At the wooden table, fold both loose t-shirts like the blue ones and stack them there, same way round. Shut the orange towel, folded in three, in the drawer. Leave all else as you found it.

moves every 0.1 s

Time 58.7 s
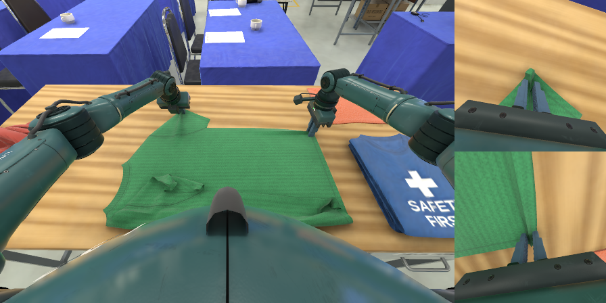C552 R578626377500600500500500600012e594556305 L451628406500589546600500500012e427560312 E500552

R501505497500500500496 L499504500500500500496
R500505496
R500504496499500500495 L499504500499500501495
R501505496
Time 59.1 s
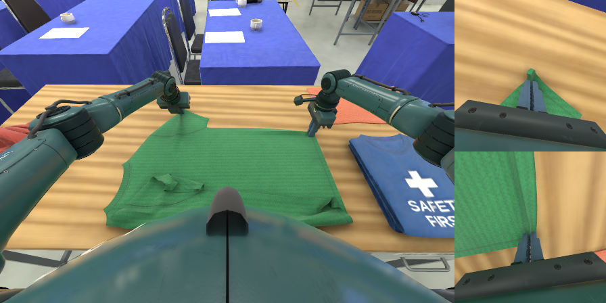C552 R578626376500600500500500600004e595556304 L451628406500589546600500499003e427560312 E500552

R501505496
L499504500500499500500
hold
hold
R500504499
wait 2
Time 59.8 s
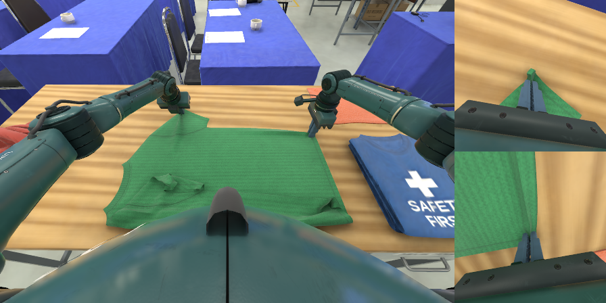C552 R578626375500600500500500600004e596556304 L451628406500589546600500500003e427560312 E500552

hold
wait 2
R500499497502500499500 L499493492
R500495496504500499500 L499482483499501500500
R500491495505500500500 L499476479
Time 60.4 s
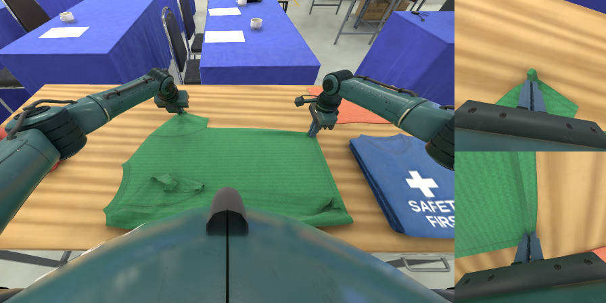C552 R578625374501600504500496600004e599556301 L451623401500589545600500499003e420559310 E500552

R500490495506500500500 L500476477
R500492495506500500500 L500479476
R500494495505500500500 L499480476499500501500
R500495494505500500500 L499480474
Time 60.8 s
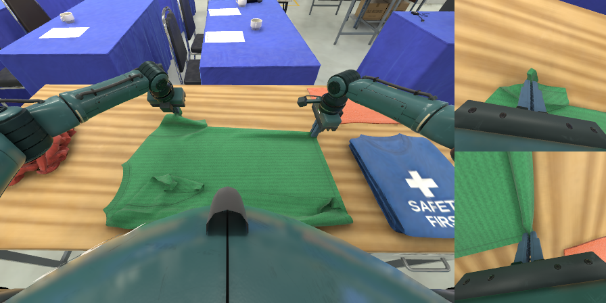C552 R578622372501599511500489599004e606554297 L451615392500589545600500499003e407556306 E500552

R500495493505500501500 L500480473
R500496492506500501500 L500482472e478490489
R500496492506500500500 L499483471
R500497491505500500500 L499484470
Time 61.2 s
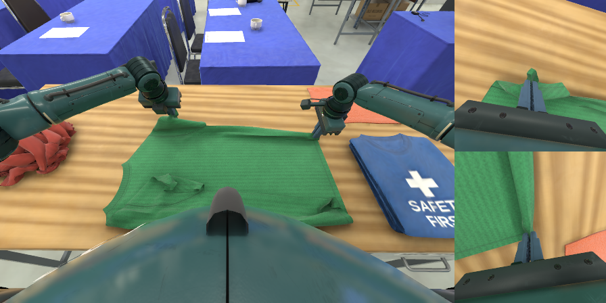C552 R578619368501598521500479598004e612553291 L450606378500589545600500499003e398552301 E500552

R500497491505500500500 L499486470
R500498491505500500500 L499488470
R500498491505500500500 L500491469
R500499491506500500500 L500494469
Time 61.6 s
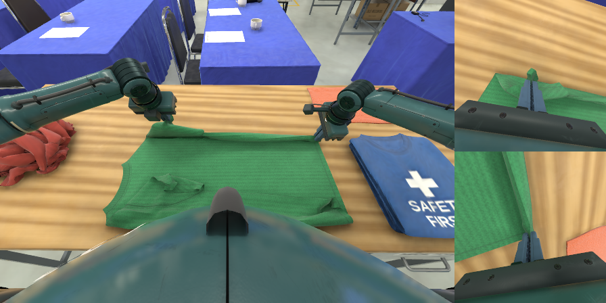C552 R578618364501596528500472596004e617553286 L450601365500589545600500499003e391551295 E500552

R500500491506500500500 L500497470
R500501491506500500500 L499501470
R500501491507500500500 L499504470500500501500e488498488
R500501491507500500500 L499507470
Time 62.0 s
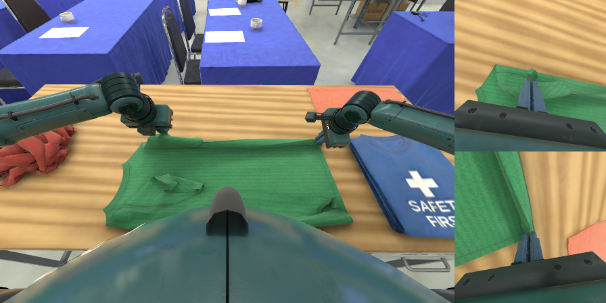C552 R578618360501593537500463593004e621553280 L450601352500589545600500499003e385551290 E500552

R500501491507500500500 L500508469
R500502491507500500500 L500510469
R500503490506500500500 L499510469
R500502490507500500500 L499511469
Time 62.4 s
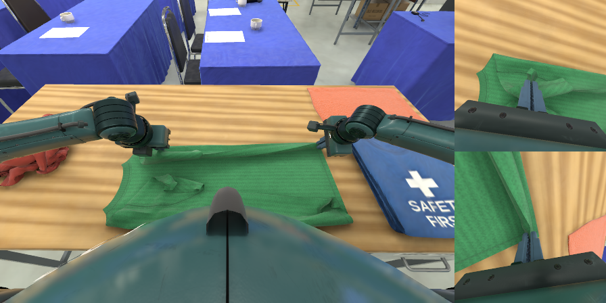C552 R578619356501589546500454589004e624552274 L450605338500589545600500499003e381552284 E500552

R500502490507500500500 L499511470
R500502491507500500500 L500512471
R500502491507500500500 L500512471499500500500
R500503490507500500500 L499513472498500500500e497502492
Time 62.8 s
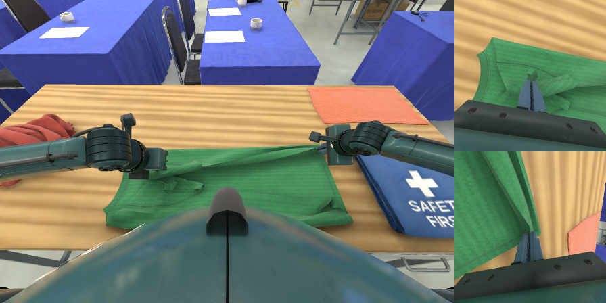C552 R578620351501583555500444583004e627552269 L450610325500590544600500499003e378554279 E500552

R500503490506500500500 L499514472498500501500
R500503491506500500500 L500515472
R500502491507500500500 L500516472499500500500
R500503490507500500500 L499516472498500500500
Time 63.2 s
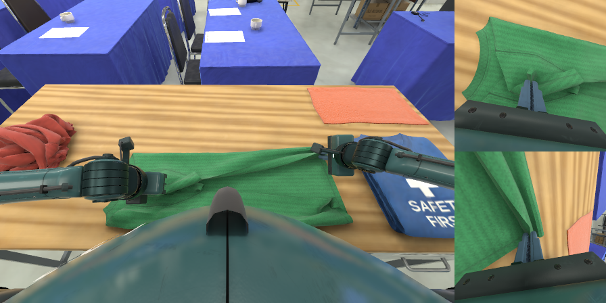C552 R578621347501577563500437577004e629552264 L450617312500590543600500499003e377557275 E500552

R500503491507500500500 L499516474
R500502495 L500510484
hold
hold
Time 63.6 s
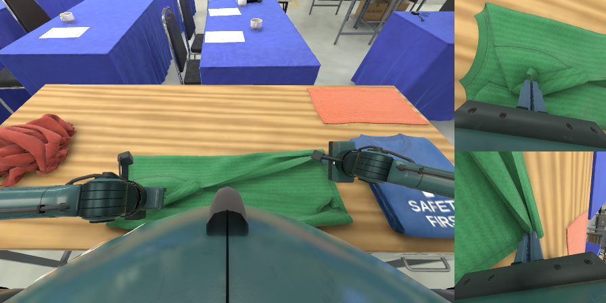C552 R578622345501575567500433575004e629553261 L450620307500591542600500499003e376559273 E500552

hold
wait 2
R500500499501500500510 L500502500500500500510
R500500498500500500507 L500503499500500500512
R500500498 L500503499
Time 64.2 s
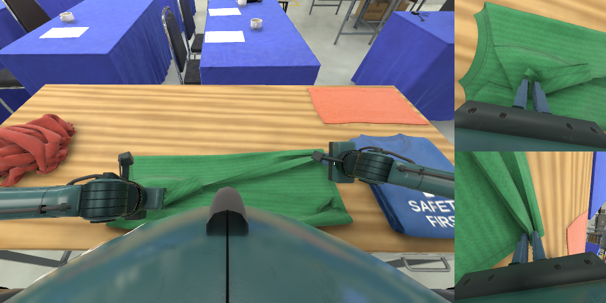C552 R578622345501574567500433574011e629553261 L450621307500591542600500499015e376559273 E500552

R500499498500500500506 L500503500500500500508
R500500498 L500503500
R500500498500500500507 L501503499500500500507
L501503500
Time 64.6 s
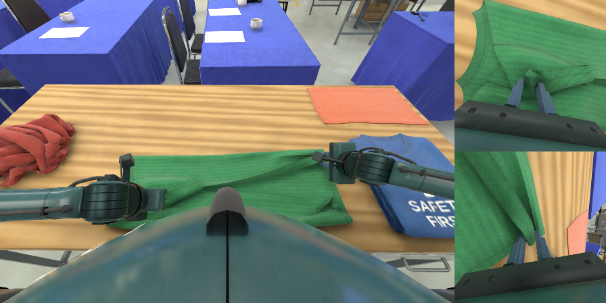C552 R578622344501575567500433575021e630552260 L450622306500591542600500499027e376560272 E500552

R500500498 L500503500
hold
hold
hold
hold
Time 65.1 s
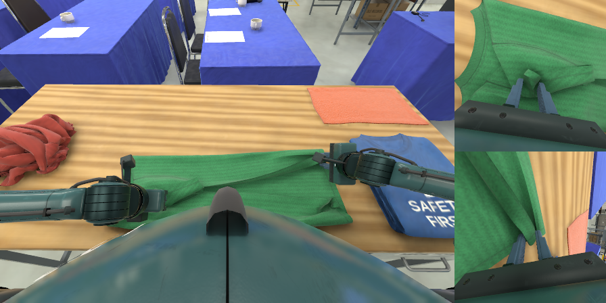C552 R578622343501575567500433575022e630552260 L450623306500591542600500499030e376560272 E500552

R500499485498499500500 L499494495493499500503
R499498471495499500504 L498488490487499500505
R500497472492500500500 L497485492487500500500
R501497481490500500504 L495484497489500500500
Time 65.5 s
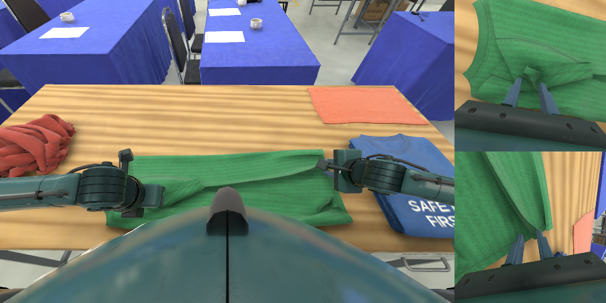C552 R578621334500579561500439579026e631549256 L449619304500596529600500500035e376557274 E500552

R502494488489500500500 L492484500492500500500
R503491490489500500500 L490483501494500500503
R504488490489500500500 L487483502494500500500e492482493
R506486491488500500506 L485482504495500500500
